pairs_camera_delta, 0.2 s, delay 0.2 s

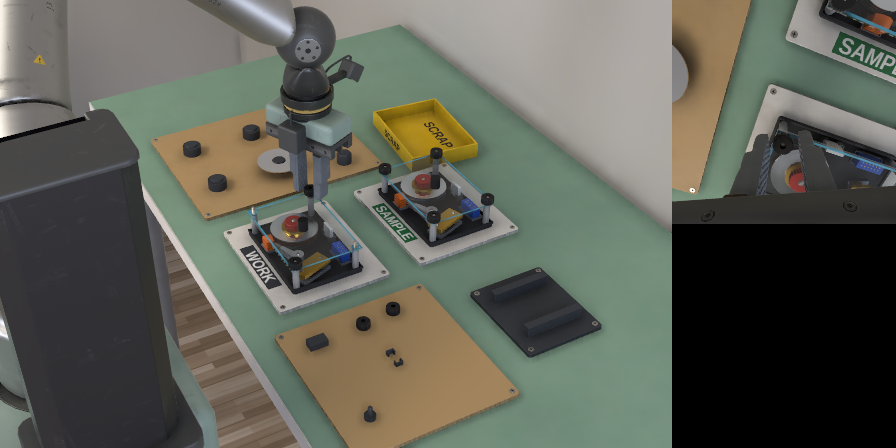R -35 -54 1394, 2 80 60, 80 35 -49, 25. Base. Camera 1657, -2 -80 -60

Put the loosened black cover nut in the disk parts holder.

position x=+0 y=+0 z=+0 rotation rx=-0.4 ry=-19.1 rz=-14.4 grip=-15
